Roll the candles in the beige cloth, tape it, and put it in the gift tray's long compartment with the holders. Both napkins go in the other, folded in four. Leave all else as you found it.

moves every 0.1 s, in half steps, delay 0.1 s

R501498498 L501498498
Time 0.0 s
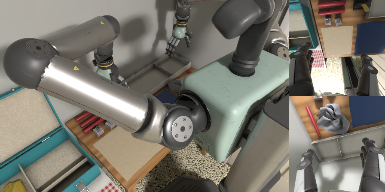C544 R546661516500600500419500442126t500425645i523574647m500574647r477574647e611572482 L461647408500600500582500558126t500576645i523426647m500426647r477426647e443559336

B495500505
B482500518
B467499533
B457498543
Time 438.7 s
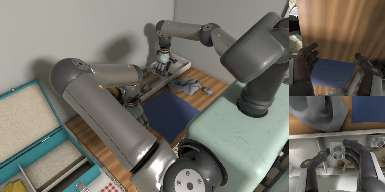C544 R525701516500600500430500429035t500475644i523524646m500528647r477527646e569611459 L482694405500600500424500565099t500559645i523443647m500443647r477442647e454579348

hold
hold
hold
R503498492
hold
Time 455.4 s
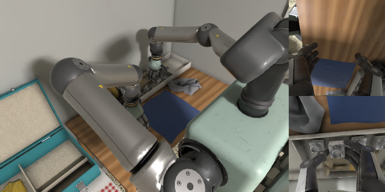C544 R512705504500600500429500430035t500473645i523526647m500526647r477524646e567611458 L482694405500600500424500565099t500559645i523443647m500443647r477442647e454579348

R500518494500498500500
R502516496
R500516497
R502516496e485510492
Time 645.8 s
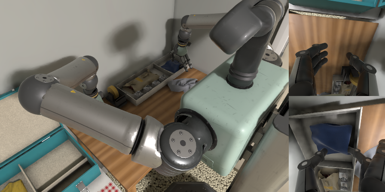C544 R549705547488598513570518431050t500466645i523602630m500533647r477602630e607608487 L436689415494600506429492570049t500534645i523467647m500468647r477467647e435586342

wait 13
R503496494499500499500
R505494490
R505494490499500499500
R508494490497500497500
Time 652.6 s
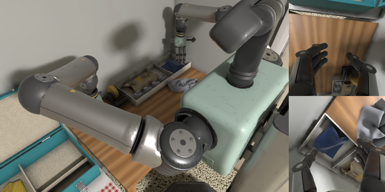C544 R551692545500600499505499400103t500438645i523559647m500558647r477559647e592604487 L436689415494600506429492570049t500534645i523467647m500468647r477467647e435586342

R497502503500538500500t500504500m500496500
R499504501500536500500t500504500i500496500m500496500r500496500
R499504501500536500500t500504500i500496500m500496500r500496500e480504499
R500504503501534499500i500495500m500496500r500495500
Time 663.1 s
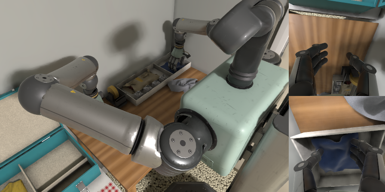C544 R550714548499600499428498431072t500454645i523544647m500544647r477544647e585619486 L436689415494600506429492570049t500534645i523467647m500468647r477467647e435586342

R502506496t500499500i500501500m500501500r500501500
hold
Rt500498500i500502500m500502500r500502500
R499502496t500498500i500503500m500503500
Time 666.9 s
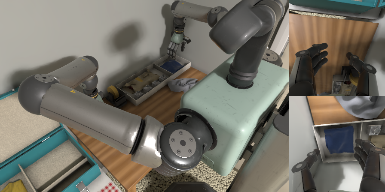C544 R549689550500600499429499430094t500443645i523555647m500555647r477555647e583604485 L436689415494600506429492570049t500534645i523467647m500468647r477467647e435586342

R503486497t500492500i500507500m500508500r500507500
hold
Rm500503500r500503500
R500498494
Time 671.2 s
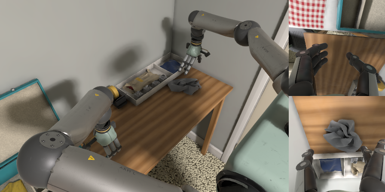C544 R566686508500600500430500428126t500426645i523602630m500572647r477600632e600602442 L455689371494600506429492570049t500534645i523467647m500468647r477467647e453586299

R505500493501490501500t500504499m500497499
R507500493503488500500t500502499
R510502493503484500500t500504499m500498499
R510502493501480501500m500497499
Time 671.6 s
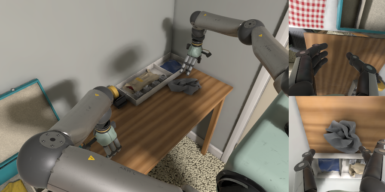C544 R568686507500600501436501423119t500430645i523601630m500567647r477599632e604601443 L455689371494600506429492570049t500534645i523467647m500468647r477467647e453586299

R510500493501478501500t500505500m500496500
R510502493503476500500t500507500m500496500
R510502493503476500500t500505500m500495500
R512504492503474500500t500506500
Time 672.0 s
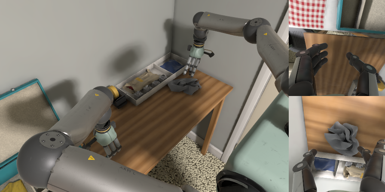C544 R570687507499600503451502413109t500436645i523601630m500563647r477599632e610600443 L455689371494600506429492570049t500534645i523467647m500468647r477467647e453586299

R513504494504472502500t500507500m500494500
R513504494503472503500t500508500m500495500
R513504494501472501500t500507499m500494500
R513504494503470500500t500507499m500495500
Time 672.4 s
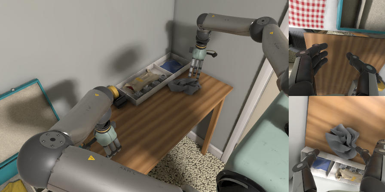C544 R572688506497600504467503405097t500443646i523601630m500557647r477599632e616599443 L455689371494600506429492570049t500534645i523467647m500468647r477467647e453586299

R513504494504470502500t500506500m500494500
R513504494504470502500t500506500m500495500
R513504494503470500500t500506500m500494500
R512506495503472500500t500507500m500495500
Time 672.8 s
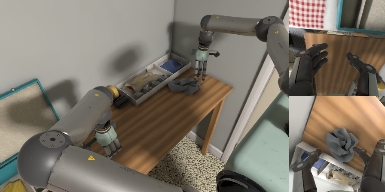C544 R575690505495600506492506400083t500450645i523601630m500550647r477599632e621599443 L455689371494600506429492570049t500534645i523467647m500468647r477467647e453586299

R510506493501474501500t500507500m500494500
R510506493501474501500t500507500m500495500
R510506493504474502500t500506500m500494500e514510501
R512504495504478502500t500506500m500495500e513518502
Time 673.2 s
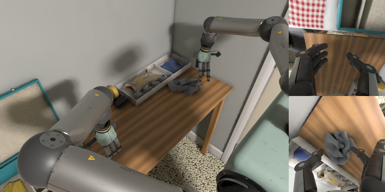C544 R577692505493600506513507401069t500457645i523601630m500544647r477599632e625599443 L455689371494600506429492570049t500534645i523467647m500468647r477467647e453586299

R510504496503480500500t500504500m500495500e511516501
R509508495503480500500t500504500m500495500
R506508495503480500500t500505500m500495500
R506508495503480500500t500505500m500495500
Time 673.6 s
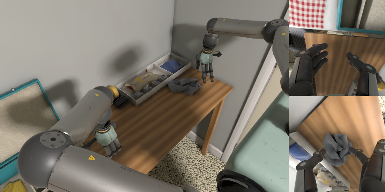C544 R579694505492599508527509404060t500461645i523601630m500539647r477599632e630601443 L455689371494600506429492570049t500534645i523467647m500468647r477467647e453586299

R509510495503480500500t500505500m500495500
R509514495504480499500t500505500m500495500
R509514495504480499500t500505500m500495500e508518500
R509514495503480500500t500505500m500495500
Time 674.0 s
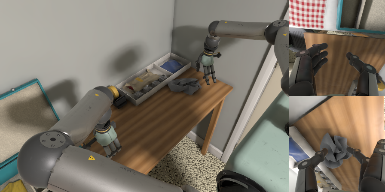C544 R581697504491599509543512410048t500467645i523601630m500533647r477599632e632602443 L455689371494600506429492570049t500534645i523467647m500468647r477467647e453586299

R510516496503480500500t500505500m500495500
R507516496506480500500m500495500
R507516496506480500500t500503499i500501499m500497499r500503497
R507514496503482500500t500507498i500499500m500491498r500501499
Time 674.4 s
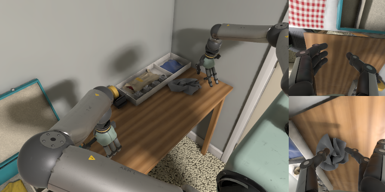C544 R582701504490599511556515419038t500472645i523601630m500527647r477599632e635605442 L455689371494600506429492570049t500534645i523467647m500468647r477467647e453586299

R506514495503482500500t500504500i500501499m500497500r500503497
R506514495504484499500t500504500i500502498m500497501
R506512497504486499500t500501500m500499500
R506508497503488500500t500505499i500502498m500492498r500502498
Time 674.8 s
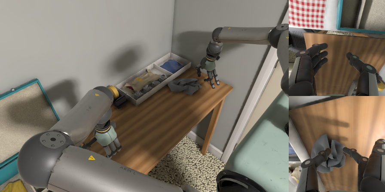C544 R584705504489599512566516427029t500476645i523599632m500523646r477599633e637606442 L455689371494600506429492570049t500534645i523467647m500468647r477467647e453586299

R504508496503490500500t500502500i500503497m500498500r500504496
R503506497503492500500t500504501m500497501
R503504497500494500500t500503501i500504496m500498502
R502500496500496500500t500503501m500496501
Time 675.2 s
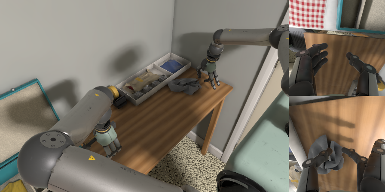C544 R584707504488598512571517432023t500479644i523598633m500520646r477598633e638607442 L455689371494600506429492570049t500534645i523467647m500468647r477467647e453586299

Rt500503499i500504497m500495498r500504496
Rt500502500i500504496m500498500r500505496
R500498497r500502498
Rm500501501r500503498
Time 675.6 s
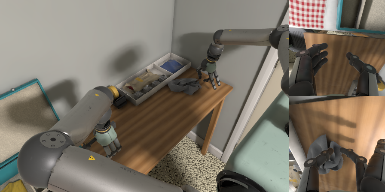C544 R585707504488599512572517433015t500482645i523600631m500515646r477598633e638607442 L455689371494600506429492570049t500534645i523467647m500468647r477467647e453586299

Rr500504496
Rr500504496
hold
R500496497
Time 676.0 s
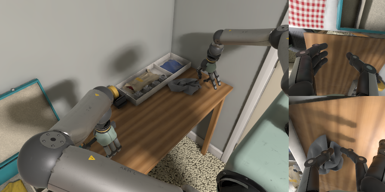C544 R585707504488599512572517433016t500483645i523602629m500516647r477602630e638607442 L455689371494600506429492570049t500534645i523467647m500468647r477467647e453586299

R501496499
hold
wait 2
R499500499
R499504501
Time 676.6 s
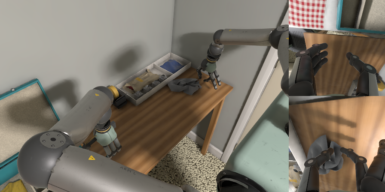C544 R585707504488599512572517433016t500483645i523602629m500516647r477602629e638607442 L455689371494600506429492570049t500534645i523467647m500468647r477467647e453586299

R498508504
R498512504
R497512503
R497512503
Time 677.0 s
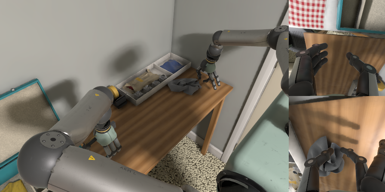C544 R584709505488599512572517433016t500483645i523602629m500516647r477602629e636608442 L455689371494600506429492570049t500534645i523467647m500468647r477467647e453586299

R497510503
R497510500
R497512500
R497510500
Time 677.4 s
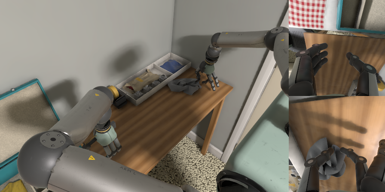C544 R584712506488599512572517433016t500483645i523602629m500516647r477602629e634610443 L455689371494600506429492570049t500534645i523467647m500468647r477467647e453586299

R497508500
R499506499
hold
R500500497
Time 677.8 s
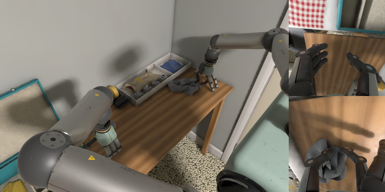C544 R583715507488599512572517433016t500483645i523602629m500516647r477602629e633611443 L455689371494600506429492570049t500534645i523467647m500468647r477467647e453586299

hold
hold
hold
R499496499
R499494499501500501500
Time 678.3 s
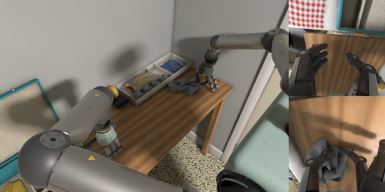C544 R583716507488599512572517433016t500483645i523602629m500516647r477602629e633611443 L455689371494600506429492570049t500534645i523467647m500468647r477467647e453586299

R499494499
R496494498501500501500
hold
R497496497501500501500
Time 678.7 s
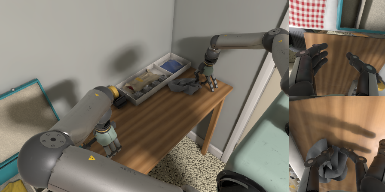C544 R582715507487598513572518433016t500483645i523602629m500516647r477602629e633611443 L455689371494600506429492570049t500534645i523467647m500468647r477467647e453586299

R499496499
hold
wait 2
R499498496
R499500496
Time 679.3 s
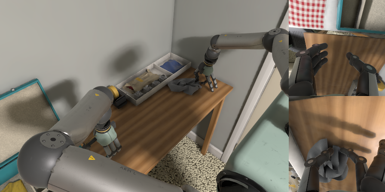C544 R582715507486598513572519433016t500483645i523602629m500516647r477602629e633611443 L455689371494600506429492570049t500534645i523467647m500468647r477467647e453586299

hold
R500500497t500502500m500498500
Rt500504499i500499501m500494498r500499501
R499496499t500502500i500501500m500498500r500501500
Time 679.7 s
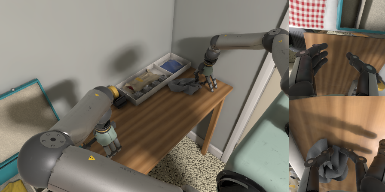C544 R582715507486598513572519433016t500483645i523602629m500516647r477602629e633611443 L455689371494600506429492570049t500534645i523467647m500468647r477467647e453586299

R497494500m500498499
R497494500t500505498i500498502m500494498r500498502
R497494500t500509497i500494505m500487495r500494505
R497494500t500510496i500494505m500486494r500494505
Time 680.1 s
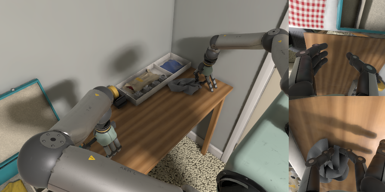C544 R581715507486598513572519433009t500485645i523603629m500512646r477603629e633611443 L455689371494600506429492570049t500534645i523467647m500468647r477467647e453586299

Rt500508497i500494505m500489496r500494505
Rt500508497i500494505m500490496r500494505
Ri500494505r500494505
Ri500493505r500493505
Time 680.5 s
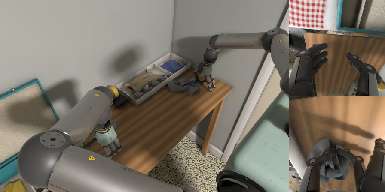C544 R581715508486598513572519433000t500489644i523596635m500506644r477596635e632611443 L455689371494600506429492570049t500534645i523467647m500468647r477467647e453586299

R499496499i500494504
hold
Ri500496502r500497502
Ri500496502r500496502
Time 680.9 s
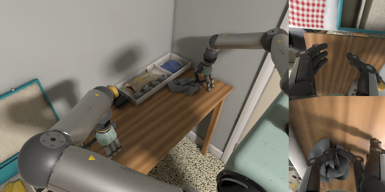C544 R581715508486598513572519433000t500489644i523589640m500506644r477589640e632611443 L455689371494600506429492570049t500534645i523467647m500468647r477467647e453586299

Ri500496502
Ri500495502
R500498497i500495502r500497502
Ri500495502r500496502
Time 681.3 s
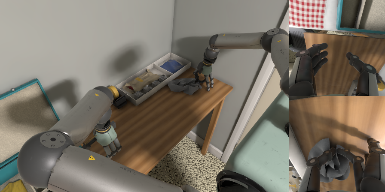C544 R581715508486598513572519433000t500489644i523584642m500506644r477585642e632611443 L455689371494600506429492570049t500534645i523467647m500468647r477467647e453586299

Ri500496502
Rr500499500
R500494497r500498500
R500492497r500498501
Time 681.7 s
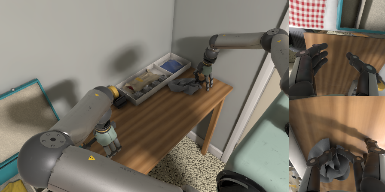C544 R581715508486598513572519433000t500489644i523578645m500506644r477581644e632611443 L455689371494600506429492570049t500534645i523467647m500468647r477467647e453586299

R502488496r500497501
R500484494
R499480496
R499478496
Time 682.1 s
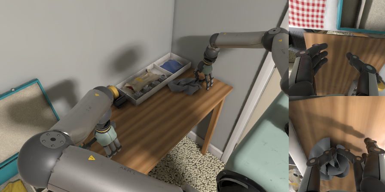C544 R581713508486598513572519433000t500489644i523578645m500506644r477578645e633610443 L455689371494600506429492570049t500534645i523467647m500468647r477467647e453586299

R500478494
R500476494
R497474494
R496470493
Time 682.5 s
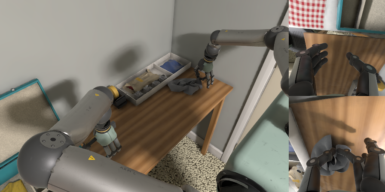C544 R581708507486598513572519433000t500489644i523578645m500506644r477578645e634608443 L455689371494600506429492570049t500534645i523467647m500468647r477467647e453586299

R493464490
R492460488
R491454490
R491454487501500501500
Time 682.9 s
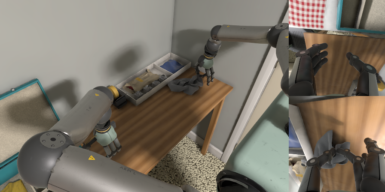C544 R579700506486598513572519433000t500489644i523578645m500506644r477578645e636605442 L455689371494600506429492570049t500534645i523467647m500468647r477467647e453586299

R488454487
R491458487
R492462488
R491466490
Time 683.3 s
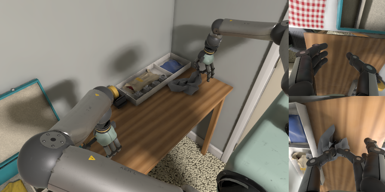C544 R577692504485598514572520433000t500489644i523578645m500506644r477578645e638602441 L455689371494600506429492570049t500534645i523467647m500468647r477467647e453586299

R493476493
R496482493
hold
hold
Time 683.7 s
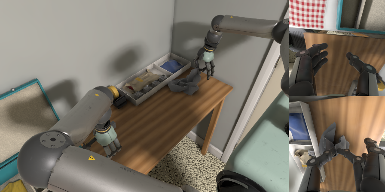C544 R576687502485598514572520433000t500489644i523578645m500506644r477578645e638600441 L455689371494600506429492570049t500534645i523467647m500468647r477467647e453586299

R500498497503500500500
hold
hold
hold
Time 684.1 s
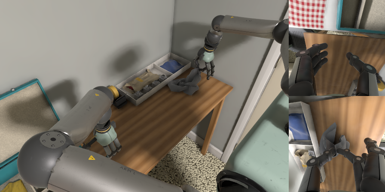C544 R576687502485598515572521434000t500489644i523578645m500506644r477578645e639600441 L455689371494600506429492570049t500534645i523467647m500468647r477467647e453586299

R499492496
R496484493
R493474490
R492466488
R488458484501500501500
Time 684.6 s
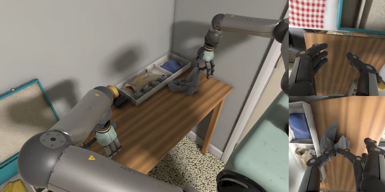C544 R575684501485598515572521434000t500489644i523578645m500506644r477578645e639599441 L455689371494600506429492570049t500534645i523467647m500468647r477467647e453586299

R485452481
R484444479501500501500
R483440478501500501500
R481438476501500501500
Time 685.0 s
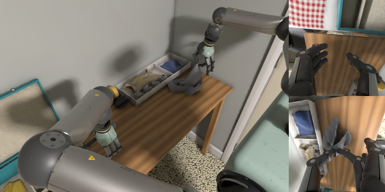C544 R572674498484597516572522434000t500489644i523578645m500506644r477578645e640596440 L455689371494600506429492570049t500534645i523467647m500468647r477467647e453586299

R479440476501500501500e488464495
R477440475501500501500e488458492
R479440473501500501500e490466492
R480444472501500501500e490474495
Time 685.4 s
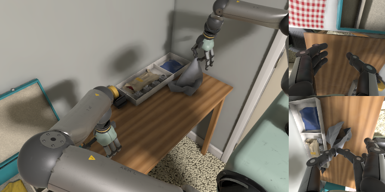C544 R568661494483597517571524434000t500489644i523578645m500506644r477578645e640589438 L455689371494600506429492570049t500534645i523467647m500468647r477467647e453586299

R480448475501500501500e489470494
R477452475501500501500e489468491
R476454473501500501500e486470491
R476454470503500503500e488464489
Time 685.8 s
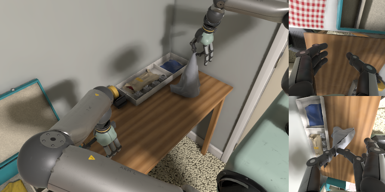C544 R564651489482597518571526434000t500489644i523578645m500506644r477578645e639583436 L455689371494600506429492570049t500534645i523467647m500468647r477467647e453586299

R473454467503500503500e489464488
R472452466503500503500e484470491
R471454464503500503500e482468489
R468454464503500503500e482464486
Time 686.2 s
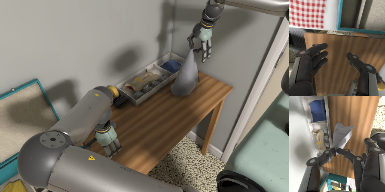C544 R558641482480596520570529435000t500489644i523578645m500506644r477578645e638576434 L455689371494600506429492570049t500534645i523467647m500468647r477467647e453586299

R469458466503500503500e481468488
R468460464503500503500
R468462464503500503500
R469468466503500503500e481472488
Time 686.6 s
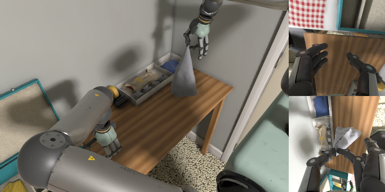C544 R551631475478595523569532435000t500489644i523578645m500506644r477578645e635569431 L455689371494600506429492570049t500534645i523467647m500468647r477467647e453586299

R469472466e480466483
R472478466501498501500e477474486
R471482467501498501500e478484493
R471486467501500501500e475488496
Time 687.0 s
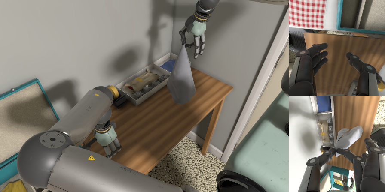C544 R544626468476594524569534436000t500489644i523578645m500506644r477578645e632563428 L455689371494600506429492570049t500534645i523467647m500468647r477467647e453586299

R468486467501502501500e473486494
R466488466
R465488464501500501500
R468490464
